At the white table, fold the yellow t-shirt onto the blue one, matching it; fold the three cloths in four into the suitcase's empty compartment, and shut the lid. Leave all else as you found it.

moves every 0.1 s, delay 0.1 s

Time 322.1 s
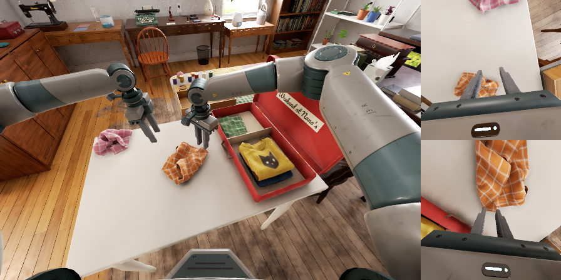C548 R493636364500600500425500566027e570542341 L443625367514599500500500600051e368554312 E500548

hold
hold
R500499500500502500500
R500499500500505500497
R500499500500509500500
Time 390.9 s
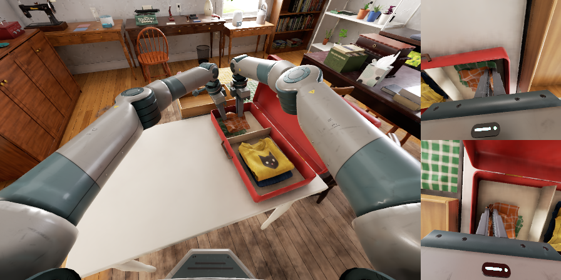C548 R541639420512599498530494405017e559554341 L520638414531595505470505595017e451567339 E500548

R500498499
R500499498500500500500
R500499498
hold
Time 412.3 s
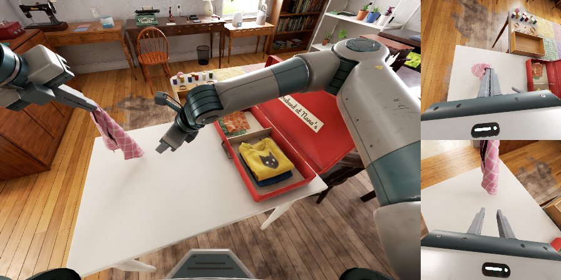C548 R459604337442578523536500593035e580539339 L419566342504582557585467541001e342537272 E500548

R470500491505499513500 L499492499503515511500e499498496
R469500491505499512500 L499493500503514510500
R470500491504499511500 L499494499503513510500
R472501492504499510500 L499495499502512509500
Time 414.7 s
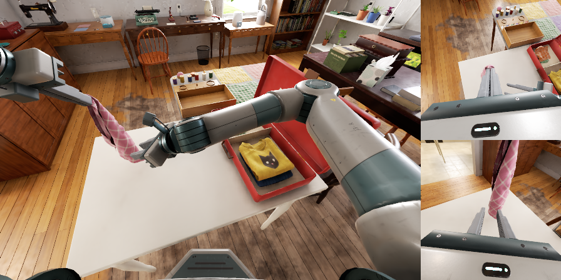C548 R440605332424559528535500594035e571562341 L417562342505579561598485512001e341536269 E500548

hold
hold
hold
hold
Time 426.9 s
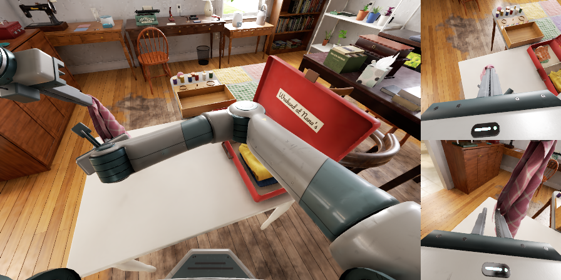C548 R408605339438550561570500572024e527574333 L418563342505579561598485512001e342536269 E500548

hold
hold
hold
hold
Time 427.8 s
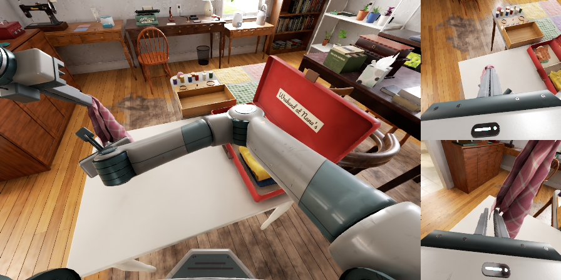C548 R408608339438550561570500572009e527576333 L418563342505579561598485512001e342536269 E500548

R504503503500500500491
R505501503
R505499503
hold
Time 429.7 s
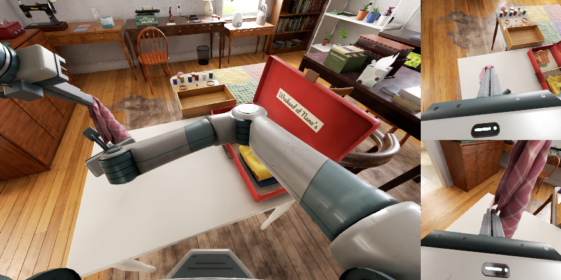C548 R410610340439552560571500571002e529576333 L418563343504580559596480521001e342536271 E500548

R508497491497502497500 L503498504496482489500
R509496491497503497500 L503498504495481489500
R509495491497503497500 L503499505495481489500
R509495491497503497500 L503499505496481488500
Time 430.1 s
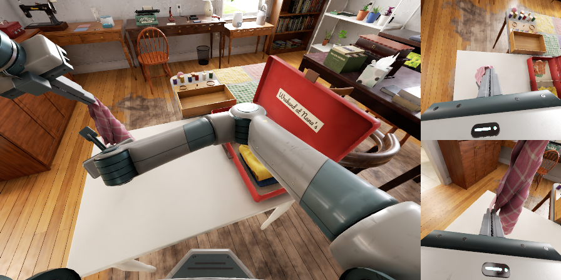C548 R413609337443555560572500569002e528575333 L418563344502583556587471540001e344535275 E500548

R509495491497503497500 L504499505496481488500
R509495491497503497500 L504499505496480488500
R509495491497503497500 L505498505495480488500
R510496492497503497500 L505498505495481489500
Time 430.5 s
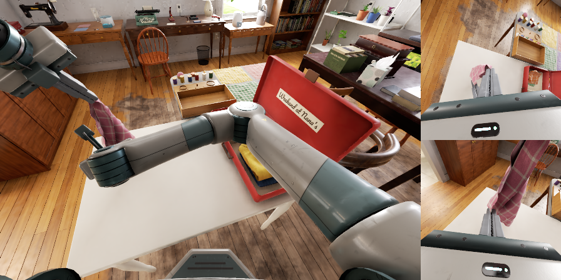C548 R415608335446559560574500567002e527574333 L419563346502585552572463559001e346534278 E500548

R510495492497502497500 L505499505495481489500e505496509
R510495493497502497500 L505499505496481489500e504496507
R510494492496502497500 L505499506496480489500
R510495492496503497500 L505498506496480490500
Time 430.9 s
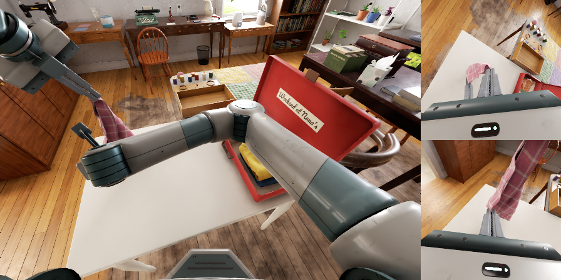C548 R418606332450564559576500565002e526572333 L420562349502588548550458576001e348532282 E500548

R510494493496503497500 L505499506496479491500
R511494493496503497500e498491501 L506500506496479492500
R512493493496503497500e499487502 L506500507495479492500
R512492493496503497500e499481503 L507500507495479492500
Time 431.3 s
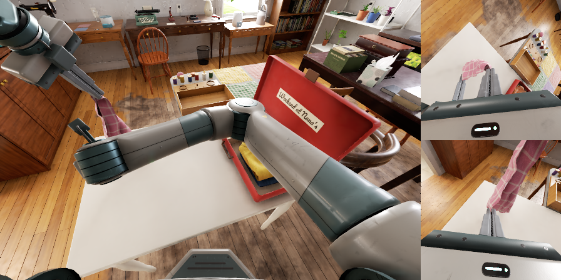C548 R421605330453567558578500563002e525571333 L422563351500590544530458586001e350531285 E500548

R512492493496503497500e500481503 L507501508495479493500
R512492493496503496500e500481503 L507501508496479493500
R512492493496503496500e501484503 L507501508496478493500
R513491494496503497500e501487502 L508502507496478493500
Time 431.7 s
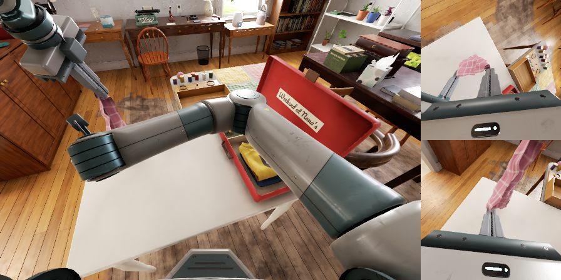C548 R425603328458572556580500560002e525564334 L424563354498592538503462592001e354529292 E500548

R513491494495503497500e503486503 L508502508495479493500
R513491495495503497500e502484502 L509502508495479493500
R513491495496503497500e502481502 L509502508495479492500
R513491495496503497500e504478503 L509502508496479492500
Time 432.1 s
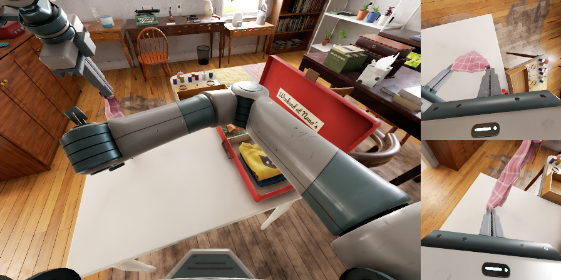C548 R428600327462575553582500558002e525560335 L426564356497594533482467593001e357528295 E500548

R514492495496503497500e505478503 L509502508496479492500
R514492496496503496500e505478503 L509502508496479493500
R514491497495503496500e506478502 L509502507496478493500
R513492497495503497500e506480502 L509503507496478494500
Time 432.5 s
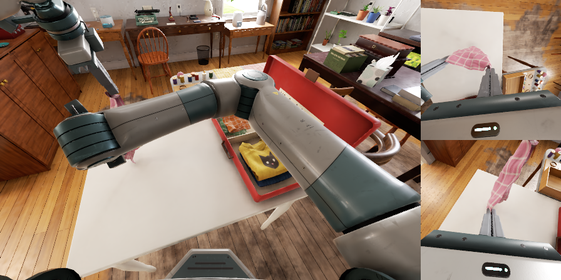C548 R432598326466579551583500555002e526553336 L428565359498596528458474587001e360527299 E500548

R513492498495503497500e507483502 L510503507496478495500
R514492498495503497500 L510502507497478496500
R514492498495503497500 L510503507497478497500
R515492498495503497500e508487502 L510503507497477497500e513494513
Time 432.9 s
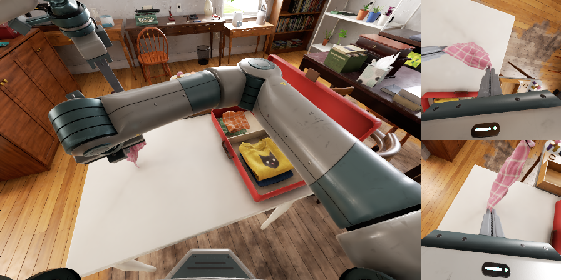C548 R436595325470583548585500553002e528547336 L431566362498597524437480575001e363526303 E500548

R515492499495504497500e509482502 L510504507497477497500
R515492499495504497500e510480502 L511504507497477497500
R515492499494504497500e510486502 L511504507497478497500
R515493499494503497500e510491502 L511504507497478498500
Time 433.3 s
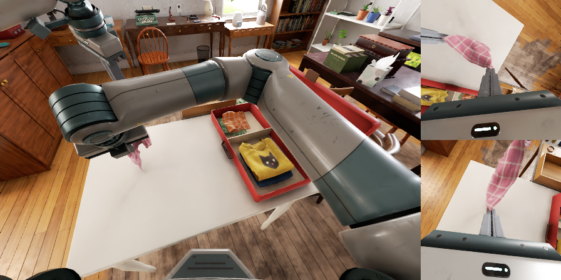C548 R441594325475587543587500549002e531541337 L434568365495598519418486555001e369525308 E500548

R516492500494503497500 L511505507497477498500
R516492500495503497500 L512505507497477498500
R517492501495504497500e511492502 L512505507497477497500
R517493501495504497500e513488502 L512505507497478497500
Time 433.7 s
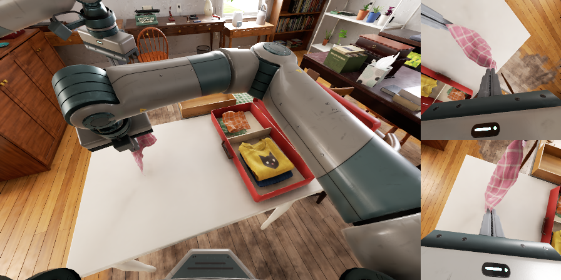C548 R445591326479590539588501547002e534539337 L437570367494599514408489537001e372524311 E500548

R517492501495504497500e513484501 L512506507497477497500
R517492501495504497500e514483501 L512506506497478498500
R516493501495503498500e513488501 L512506506498479498500
R514494501495503498500 L511505505498481498500
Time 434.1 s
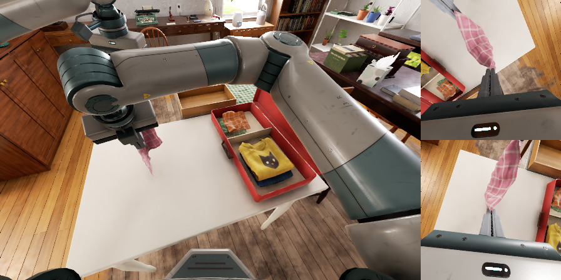C548 R451589326484592534591500542002e538534337 L441572369494599509401493511001e378524316 E500548

R512495501 L509504504498485498500
R509496501497502498500 L507503503499489499500
R506497500 L504501501499493499500
L503500500
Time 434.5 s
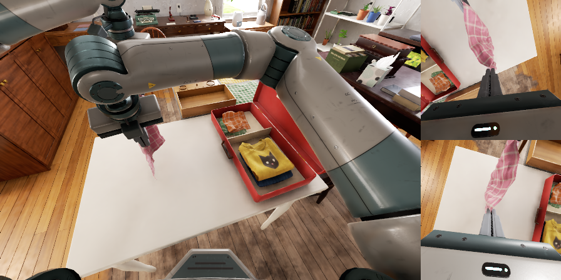C548 R453588327486594531591500541002e540533338 L443574371494600506400495496001e380524317 E500548

R502498499
hold
hold
hold
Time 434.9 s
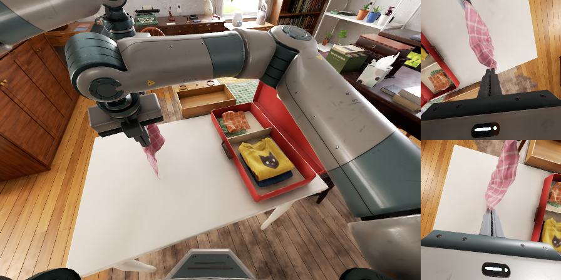C548 R454588327487594531591500540002e541532338 L443574371495600506400495495001e380524318 E500548

hold
hold
hold
hold
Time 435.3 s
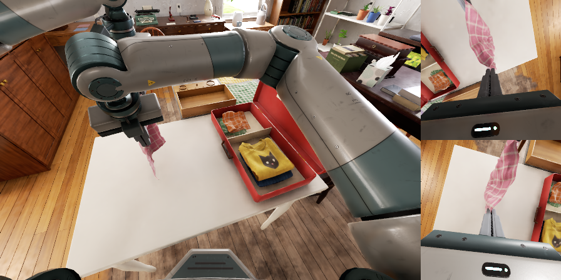C548 R454588327487594531591500540002e541532338 L443574371495600506400495495001e380524318 E500548

hold
hold
hold
hold
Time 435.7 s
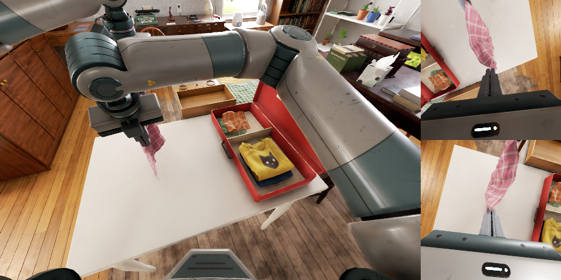C548 R454588327487594531591500540002e541532338 L443574371495600506400495495001e380524318 E500548

hold
hold
hold
hold
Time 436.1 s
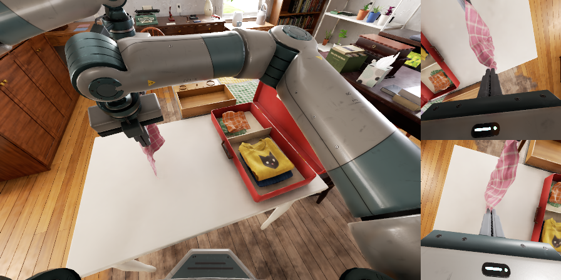C548 R454588327487594531591500540002e541532338 L443574371495600506400495495001e380524318 E500548

hold
hold
hold
hold
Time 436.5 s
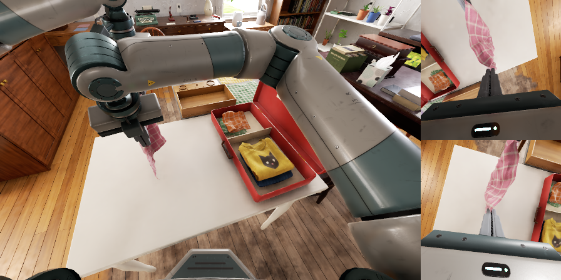C548 R454588327487594531591500540002e541532338 L443574371495600506400495495001e380524318 E500548

hold
hold
hold
hold
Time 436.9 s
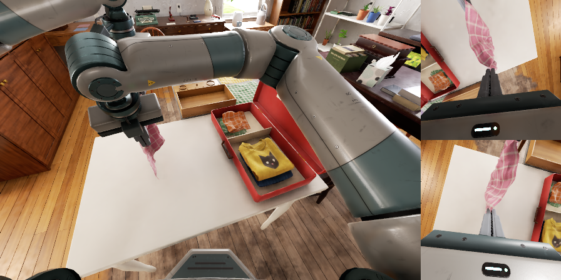C548 R454588327487594531591500540002e541532338 L443574371495600506400495495001e380524318 E500548

R502499499 L502499499500498500500
R504499500 L504500500500496500500
R507498500499501500500 L506502501499493500500
R509498501498502500500 L507503503498490501500
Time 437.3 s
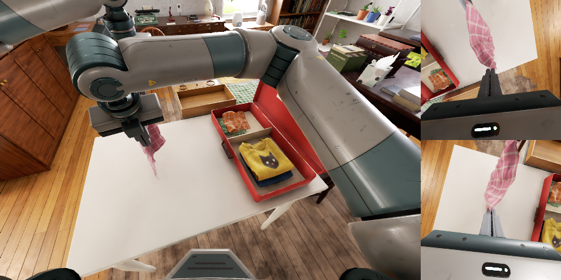C548 R454588327487594531592500540002e541532338 L444574371495600505400495492001e381524318 E500548

R512497501497502499500 L509504504498487501500
R513498502497502499500 L510505505498485501500
R514497502497502498500 L511505505498484500500
R514497501497502498500 L511505505497484500500
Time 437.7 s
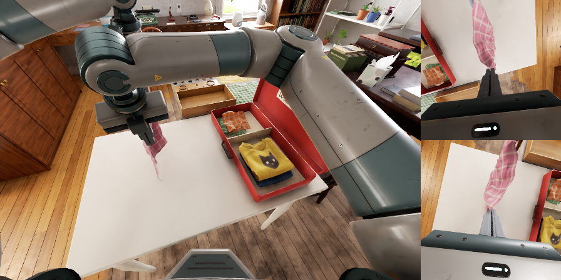C548 R458587328488595528592500538002e544533338 L446576373493600502403494477001e385524321 E500548

R515497501496502499500 L511506505497484500500
R515497502496502499500 L511506505497483500500
R515498502496502499500 L511506505498483500500
R514497502497502499500 L512506505498483500500
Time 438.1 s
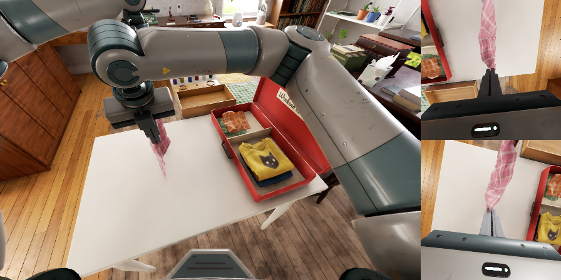C548 R462587329490596524593500537002e548533339 L449578375494600497409493460001e389525324 E500548

R514497501497502498500 L512506505498483501500
R514497502497502498500 L511505505497483501500e517499509
R514497502497502498500 L511505505497484501500
R515497502496502499500 L511505505498484500500
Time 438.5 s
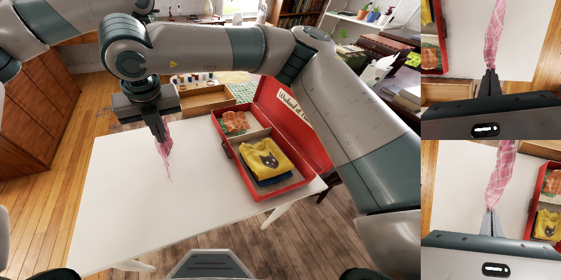C548 R466586330492597521594500535002e551533339 L452580377494600493417491445001e393525326 E500548

R515497502496502499500e514499501 L511506505498484500500
R515497502496502499500e515494500 L511506505498483500500
R514497501497502499500e515489499 L511506505497483500500
R514497501497502499500e516490499 L511505505497483500500
